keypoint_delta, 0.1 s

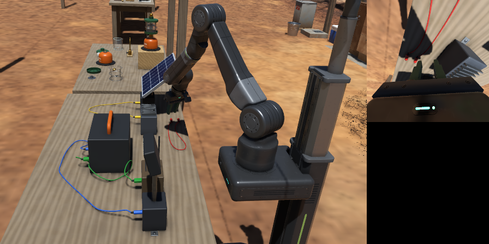R -16 761 1628, -21 95 24, -77 -1 -64, 30. Base. Camera 864, 3 45 89, 100 -6 0

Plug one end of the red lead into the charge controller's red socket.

R487528544529500499514501526 B500500500
